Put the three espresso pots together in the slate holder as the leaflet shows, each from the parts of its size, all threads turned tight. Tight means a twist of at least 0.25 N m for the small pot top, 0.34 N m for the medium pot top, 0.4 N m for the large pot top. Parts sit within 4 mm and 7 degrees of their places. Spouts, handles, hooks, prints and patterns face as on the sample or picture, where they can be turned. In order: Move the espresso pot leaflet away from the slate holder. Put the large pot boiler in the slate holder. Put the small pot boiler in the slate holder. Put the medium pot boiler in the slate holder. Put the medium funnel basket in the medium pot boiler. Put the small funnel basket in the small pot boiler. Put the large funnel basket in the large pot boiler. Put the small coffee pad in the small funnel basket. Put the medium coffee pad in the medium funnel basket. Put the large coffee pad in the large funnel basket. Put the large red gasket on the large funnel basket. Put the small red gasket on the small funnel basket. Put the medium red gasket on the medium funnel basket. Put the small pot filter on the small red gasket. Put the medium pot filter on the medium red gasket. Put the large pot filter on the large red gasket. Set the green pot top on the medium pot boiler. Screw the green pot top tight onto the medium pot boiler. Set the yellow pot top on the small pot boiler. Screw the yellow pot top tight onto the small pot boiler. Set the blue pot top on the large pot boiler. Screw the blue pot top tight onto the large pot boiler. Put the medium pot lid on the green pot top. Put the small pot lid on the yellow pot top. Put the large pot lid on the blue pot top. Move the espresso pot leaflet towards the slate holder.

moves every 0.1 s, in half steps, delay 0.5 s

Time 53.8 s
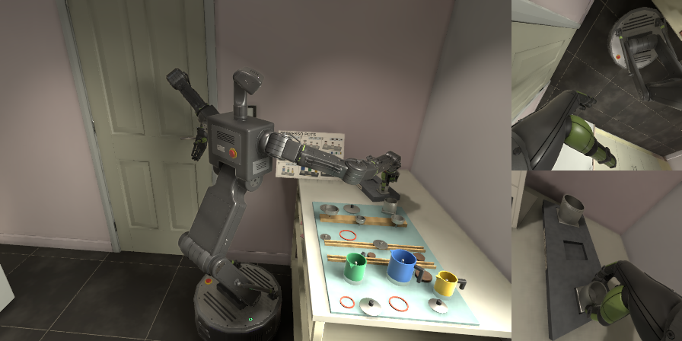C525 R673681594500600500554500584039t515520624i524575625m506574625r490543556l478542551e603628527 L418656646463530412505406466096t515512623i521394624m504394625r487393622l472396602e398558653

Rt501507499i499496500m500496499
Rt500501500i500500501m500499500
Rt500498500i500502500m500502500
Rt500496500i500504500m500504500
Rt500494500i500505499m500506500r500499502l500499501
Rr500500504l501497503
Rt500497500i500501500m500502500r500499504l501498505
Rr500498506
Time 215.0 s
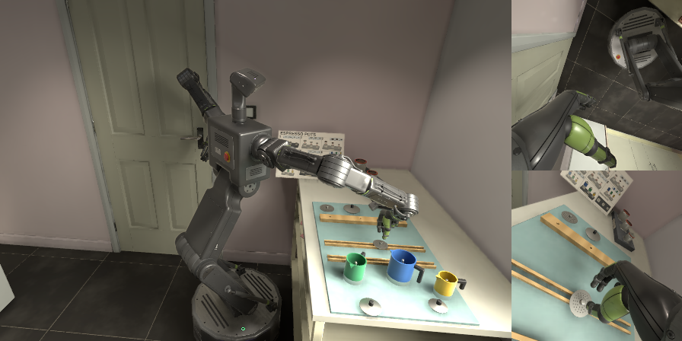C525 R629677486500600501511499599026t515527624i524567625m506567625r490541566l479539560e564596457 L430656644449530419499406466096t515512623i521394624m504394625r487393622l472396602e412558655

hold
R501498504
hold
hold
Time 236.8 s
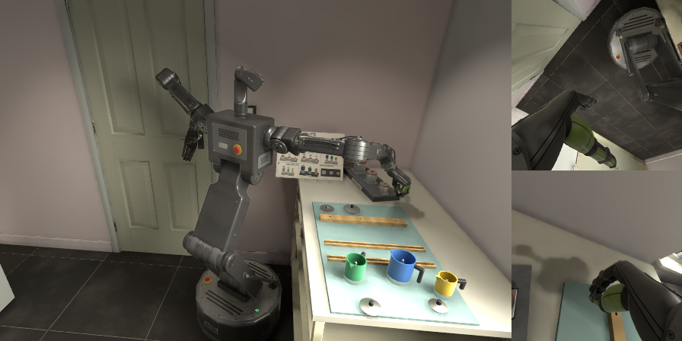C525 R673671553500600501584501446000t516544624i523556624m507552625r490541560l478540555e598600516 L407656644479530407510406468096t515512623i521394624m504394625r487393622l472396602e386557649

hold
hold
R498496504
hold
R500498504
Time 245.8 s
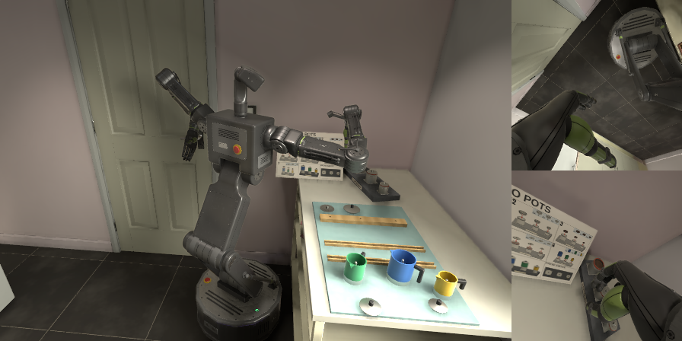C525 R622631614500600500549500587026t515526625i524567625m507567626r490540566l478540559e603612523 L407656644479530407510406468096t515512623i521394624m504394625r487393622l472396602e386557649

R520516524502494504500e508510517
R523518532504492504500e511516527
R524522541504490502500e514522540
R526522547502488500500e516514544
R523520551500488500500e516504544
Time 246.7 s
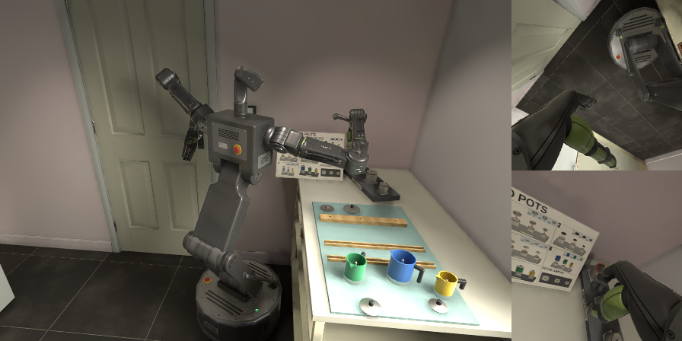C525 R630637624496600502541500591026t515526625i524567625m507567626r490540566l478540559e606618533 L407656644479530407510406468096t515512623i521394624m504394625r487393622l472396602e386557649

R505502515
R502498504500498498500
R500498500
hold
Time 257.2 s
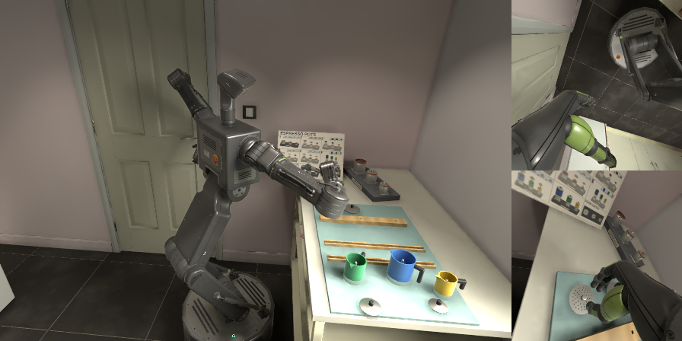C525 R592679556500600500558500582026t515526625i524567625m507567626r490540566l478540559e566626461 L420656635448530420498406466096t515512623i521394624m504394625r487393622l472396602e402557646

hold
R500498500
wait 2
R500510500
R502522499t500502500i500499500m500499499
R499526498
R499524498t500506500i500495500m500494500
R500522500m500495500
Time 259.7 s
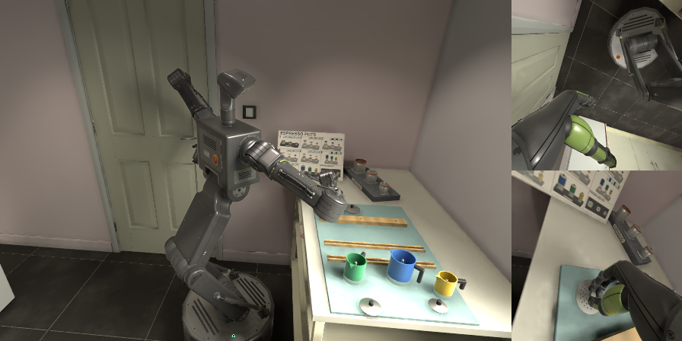C525 R592688556500600500558500582006t515535625i524558626m507555625r490540566l478540559e565630461 L420656635448530420498406466096t515512623i521394624m504394625r487393622l472396602e402557646

Ri500499500
hold
R500484500
R500468500
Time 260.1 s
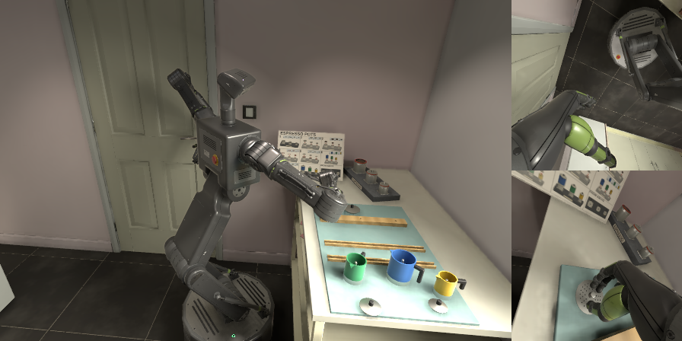C525 R592688556500600500558500582027t515526624i524568625m507567625r490540566l478540559e565630461 L420656635448530420498406466096t515512623i521394624m504394625r487393622l472396602e402557646

R499462498
R499466498
R500478500
hold
hold
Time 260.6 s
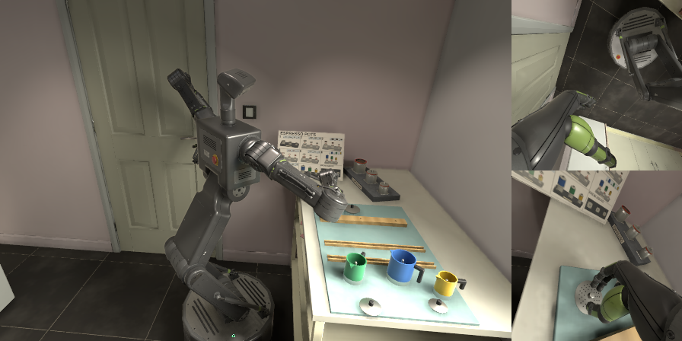C525 R592685556500600500558500582027t515526624i524567625m507568625r490540566l478540559e566628461 L420656635448530420498406466096t515512623i521394624m504394625r487393622l472396602e402557646

hold
hold
hold
hold
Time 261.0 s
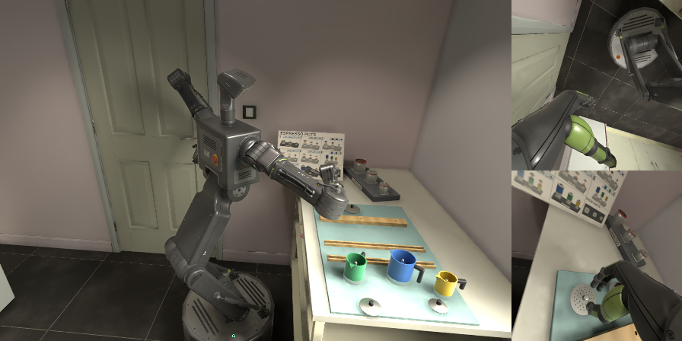C525 R592680556500600500558500582027t515526624i524567625m507568625r490540566l478540559e566627461 L420656635448530420498406466096t515512623i521394624m504394625r487393622l472396602e402557646

R499512498
R499524498t500501500i500501500
R499526498t501505499i499499500m499498499r500500499
R498524499t500505500i500496500m500495500r500500501
R499522498t500504500
R500520500t500503500i500496500m500496500
R500510500t500503500i500496500m500495500
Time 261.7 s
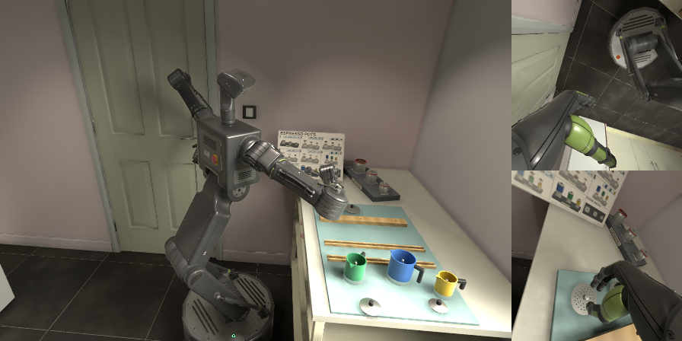C525 R592683556500600500558500582027t515526624i524567625m507568625r490540566l478540559e566628461 L420656635448530420498406466096t515512623i521394624m504394625r487393622l472396602e402557646

Rt500503500i500496500m500495500r500500499
Rt500503500i500496500m500495500
R500500500t500504500i500496500m500495500
Rt500504500i500495500m500495500
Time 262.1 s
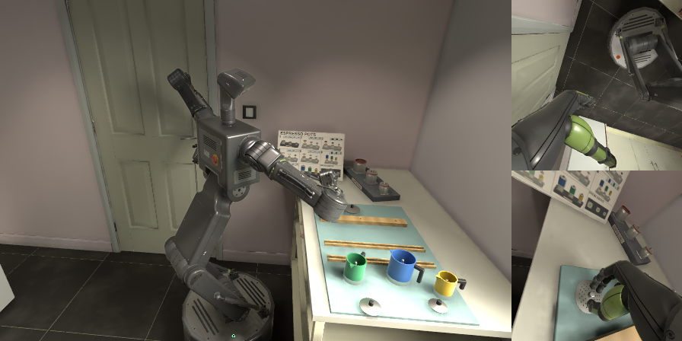C525 R592688556500600500557500582017t515531624i524563625m507563625r490540567l478540559e565629461 L420656635448530420498406466096t515512623i521394624m504394625r487393622l472396602e402557646

Rt500504500i500501500m500495500
R500498500t500504500m499500500
R502484499t500503499i499497499m500499499
R506466500t501507498i499494499m500497498r500500498l501500498
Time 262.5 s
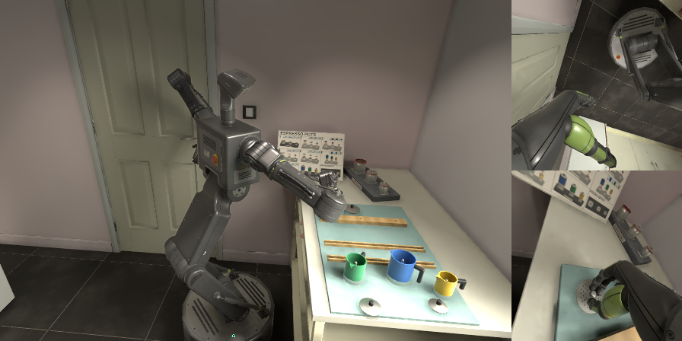C525 R592688556500600500557500582009t515534624i524559625m507557625r490540566l478540559e565630461 L420656635448530420498406466096t515512623i521394624m504394625r487393622l472396602e402557646

R525454502502502499500t501506497m500496498r500500497
R546452502500506500500t501507498i499494499r500500497l501500497
R569458502500510500500i499494498r500500497
R586468504500512500500t501507498i498493498m500499500r500500497l500500498
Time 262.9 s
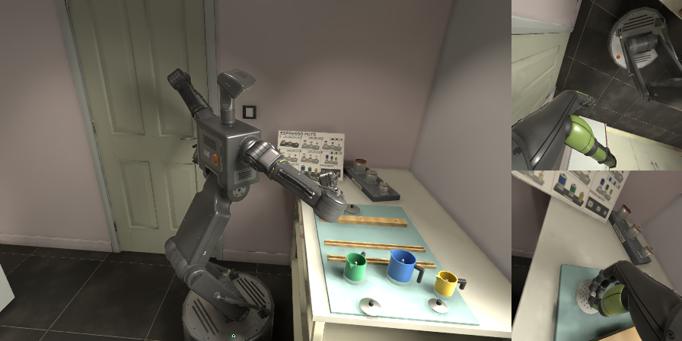C525 R592687556500600500558500582005t515537625i524559626m506555625r490540566l478540559e565629461 L420656635448530420498406466096t515512623i521394624m504394625r487393622l472396602e402557646

R595472506500514500500t501508497r500500497l500500498
R597474505500514500500t501509497m500499500r500500497l500500498
R595474506499514498500t501510497i499492497m500498499r500501497l500501498
R595474506499514498500i499491497l500501498
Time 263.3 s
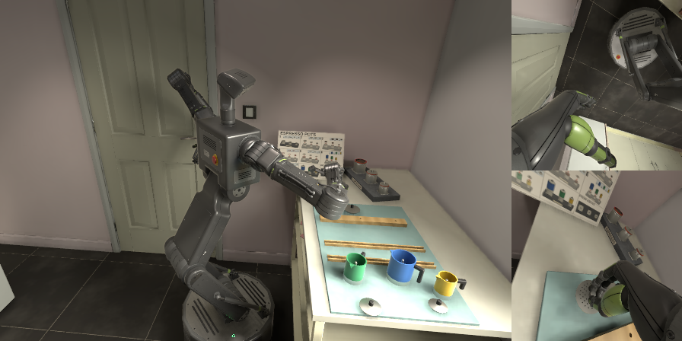C525 R601678556500600500561500579002t515538624i524558626m506552624r490540562l479540556e567627463 L420656635448530420498406466096t515512623i521394624m504394625r487393622l472396602e402557646

R597474505499514498500t502510497i498491497r500501498l500501498
R597474505499514498500m500498500
R597474505499514498500t503510497r499501499l500501499e531490560
R594474504501514498500
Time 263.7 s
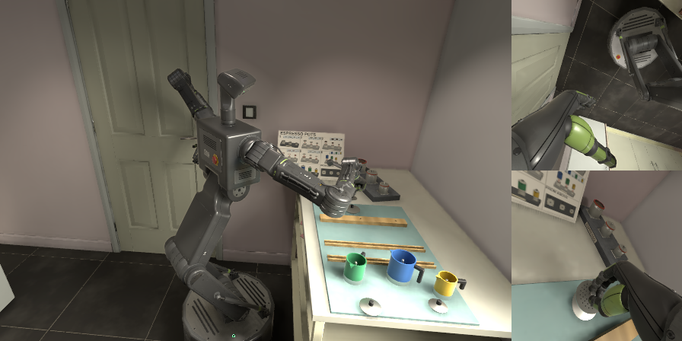C525 R622672557499600500569500572001t515538624i524558626m506552624r490540559l479540553e573631472 L420656635448530420498406466096t515512623i521394624m504394625r487393622l472396602e402557646

R590474503501514498500
R582476503499512498500i498490497m500499500r500502499
R561482502499508498500
R540488502499506498500
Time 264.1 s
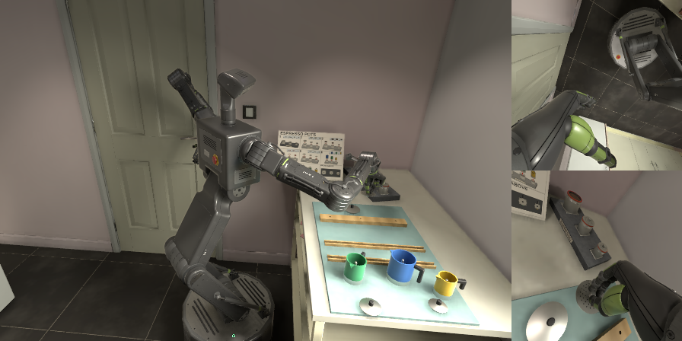C525 R644667559499600500576501565000t514539624i524558626m506550624r490541557l478541552e579631485 L420656635448530420498406466096t515512623i521394624m504394625r487393622l472396602e402557646

R518492499
hold
hold
R499498498
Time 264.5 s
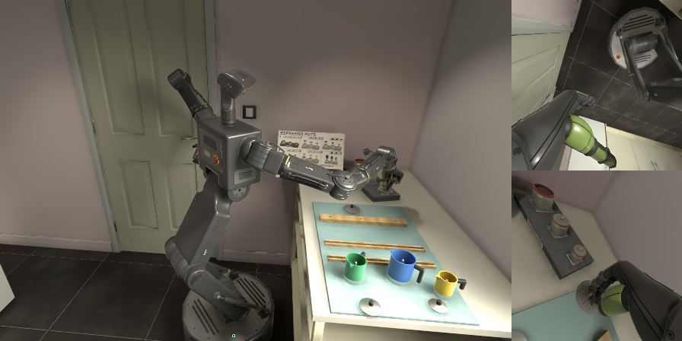C525 R661662560499600500581501558000t515539624i525557626m506550625r490543556l478542551e584627499 L420656635448530420498406466096t515512623i521394624m504394625r487393622l472396602e402557646

hold
B501500501
B506502509
B514507524
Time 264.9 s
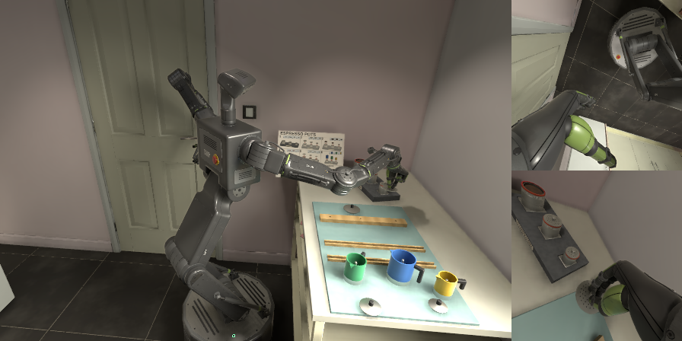C525 R664661560500600500582500557000t515539624i525557626m506550625r490543556l478542551e585626501 L420656635448530420498406466096t515512623i521394624m504394625r487393622l472396602e402557646

B524512541
Rt504510497i497490496m500501500 B532516554
B537519562
B539520565
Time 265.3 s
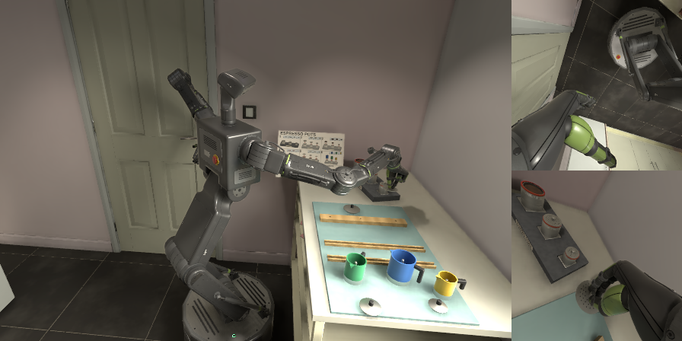C525 R664661562500600500582500558000t515539624i525557626m506550625r490543556l478542551e586626503 L420656635449530419499406466096t515512623i521394624m504394625r487393622l472396602e402557646

B538519564
B534517557
B527514546
B518509531
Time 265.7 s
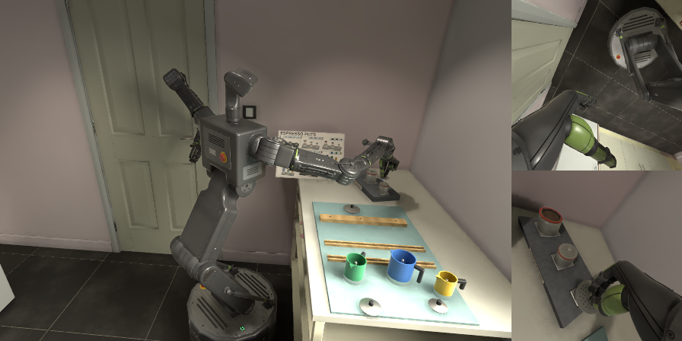C525 R667662605500600500572500570000t515538624i524557626m506551625r490543556l478542551e599626535 L414656639462530413504406466096t515512623i521394624m504394625r487393622l472396602e395558648

B508504515
hold
hold
hold
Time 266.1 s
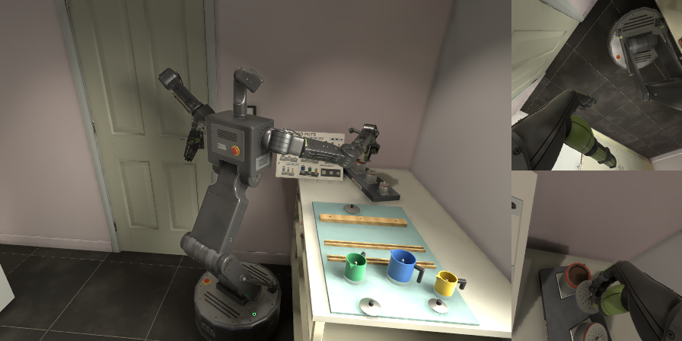C525 R663662655500600500558501581000t515539624i524558626m506551624r490543556l478542551e607626572 L408656644478529407510406468096t515512623i521394624m504394625r487393622l472396602e387557648

hold
hold
hold
hold
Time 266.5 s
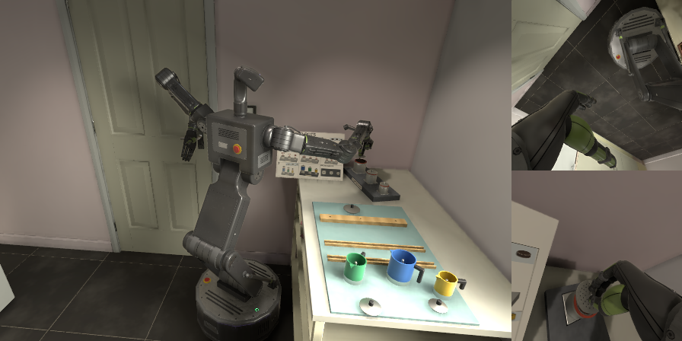C525 R661661660500600500556500583000t515539624i524558626m506551624r490543556l478542551e608626577 L406656643480530407510406468096t515512623i521394624m504394625r487393622l472396602e386557647

hold
hold
R505504492
R511512489
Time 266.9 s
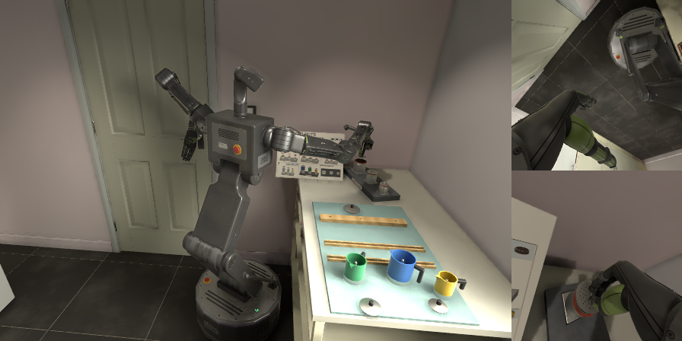C525 R661662661500600500556500583000t515539624i524558626m506551624r490543556l478542551e608626578 L406656644480529407511406468096t515512623i521394624m504394625r487393622l472396602e385557648

R509516491
R502514496
R498514498
R498514498
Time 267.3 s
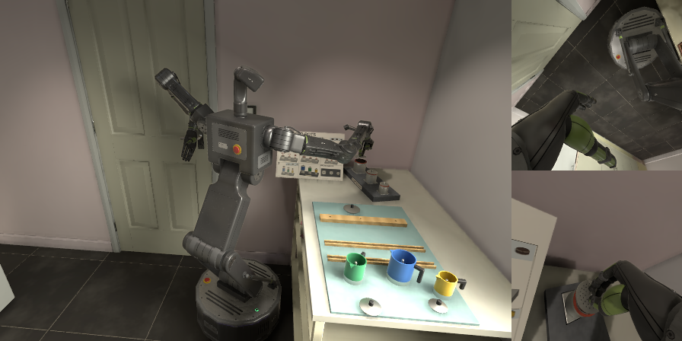C525 R661662660500600500556500583000t515539624i524558626m506551624r490543556l478542551e608626578 L406656644480530407511406468096t515512623i521394624m504394625r487393622l472396602e386557648

R498508498
hold
hold
hold
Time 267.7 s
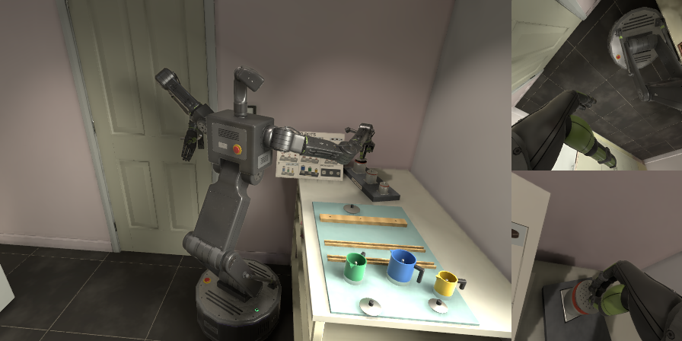C525 R663666659500600500556500583000t515539624i524558626m506551624r490543556l478542551e608628577 L406656644480530407511406468096t515512623i521394624m504394625r487393622l472396602e385557648

hold
hold
R498496496
hold
R498498498
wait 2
